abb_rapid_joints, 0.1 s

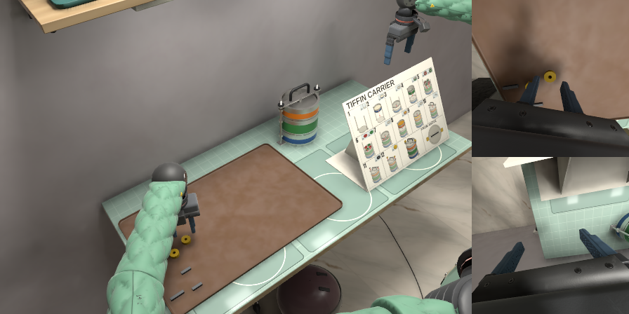R joints 111 69 -99 100 -81 100 -149, 732 -519 241, 0 0 -100, 1 100 0, 110. L joints 110 65 -117 106 -84 79 13, 734 433 59, 0 0 -100, -44 -90 0, 42. Torso joints 539. Base. Camera 65 690 946, 61 -42 -67, -62 -78 -8
T_ROB_R: MoveAbsJ [111.4,69.4,-98.9,99.7,-80.9,99.6,-149.1], vmax, fine, tool0;
T_ROB_R: g_MoveTo 110.0;
T_ROB_L: MoveAbsJ [109.7,64.6,-116.6,106.5,-84.5,79.1,13.4], vmax, fine, tool0;
T_ROB_L: g_MoveTo 41.8;
Set_torso [538.6];
Set_base [0.0,0.0,0.0];

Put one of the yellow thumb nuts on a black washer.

T_ROB_L: MoveAbsJ [108.3,64.5,-116.8,106.3,-85.4,77.7,13.6], vmax, fine, tool0;
